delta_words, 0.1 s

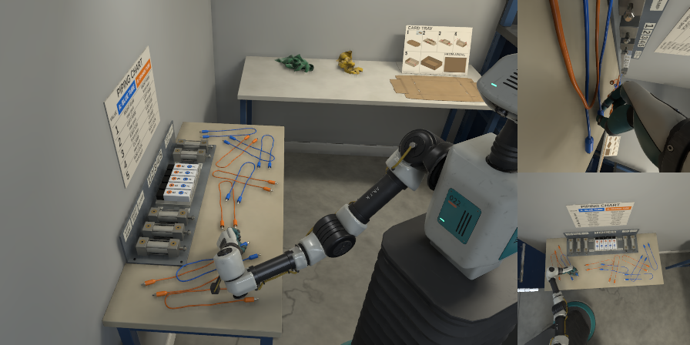R -40 992 881, 55 60 57, -72 -1 70, 0, tips 15 37 123, 17 58 124, 6 45 63, -10 43 56, -22 42 51. Base. Camera 1864, 1 61 79, 100 -2 0

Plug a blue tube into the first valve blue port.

R left 2 up 16 near 3 tipaway 0t503516494i503483493m500500500r500500500l501499501 B500500500
